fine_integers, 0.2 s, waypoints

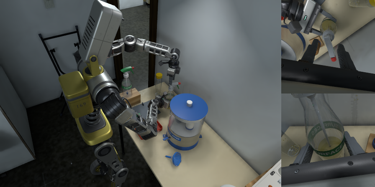R 564 27 84, 88 28 -39, 31 -95 0, 68. L 564 28 260, 0 -1 -100, 81 59 -1, 46. Base. Camera -145 -829 1151, 35 65 -68, 87 -48 -1
56434,2696,8448,-24565,-3882,-16277,6795,56402,2753,25995,14180,27986,-168,4590,0,0,0

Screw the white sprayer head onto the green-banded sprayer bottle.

56450,2734,8417,-24598,-3831,-16213,6168,56401,2749,25973,8969,30045,-153,4590,-5,-1,0
